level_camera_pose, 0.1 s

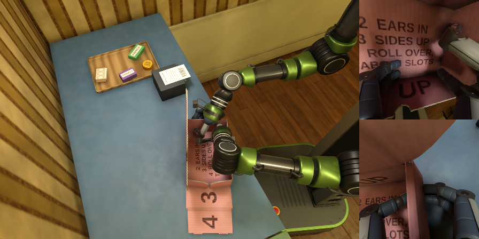R 31 905 505, -54 83 -10, 4 15 99, 13, tips 0 -15 128, 12 13 130, -12 16 129. L 117 890 427, 3 95 30, 3 -30 95, 74, tips 0 47 145, 12 -44 145, -12 -45 145. Base. Camera 921, -3 86 52, 100 3 0
R508726376446583490504515599013t500500500i500500500m500500500 L529723357503595530503470595074t500500500i500500500m500500500 B500500500

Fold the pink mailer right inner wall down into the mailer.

R508726376446583489504516599000t500503498i500498499m500497499 L530725357504594533504467594093t500511500i500483502m500485502
